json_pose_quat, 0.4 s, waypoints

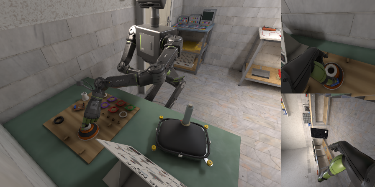R 15 257 173, -93 11 34, -12 80 -59, 96, tips 15 -12 123, 21 106 124, 4 106 125, -13 107 122, -28 104 102. L 716 216 102, 43 -27 -86, -52 -85 0, 53, tips 15 -1 124, 15 -93 127, 6 -43 74, -10 -40 66, -21 -39 59. Base. Camera 753 774 650, -47 -63 -62, -79 62 -3
{"right": {"position": [0.015, 0.257, 0.173], "rotation": [0.786, -0.222, -0.530, 0.229], "gripper": 0.096, "thumb": [0.015, -0.012, 0.123], "index": [0.021, 0.106, 0.124], "middle": [0.004, 0.106, 0.125], "ring": [-0.013, 0.107, 0.122], "little": [-0.028, 0.104, 0.102]}, "left": {"position": [0.716, 0.216, 0.102], "rotation": [0.073, 0.929, -0.261, 0.251], "gripper": 0.053, "thumb": [0.015, -0.001, 0.124], "index": [0.015, -0.093, 0.127], "middle": [0.006, -0.043, 0.074], "ring": [-0.010, -0.040, 0.066], "little": [-0.021, -0.039, 0.059]}, "base": [0.000, 0.000, 0.000]}

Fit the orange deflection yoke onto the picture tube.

{"right": {"position": [0.014, 0.257, 0.173], "rotation": [0.785, -0.222, -0.531, 0.229]}, "left": {"gripper": 0.043, "thumb": [0.015, -0.012, 0.125], "index": [0.015, -0.090, 0.128], "middle": [0.006, -0.043, 0.071], "ring": [-0.010, -0.040, 0.063], "little": [-0.020, -0.039, 0.056]}}
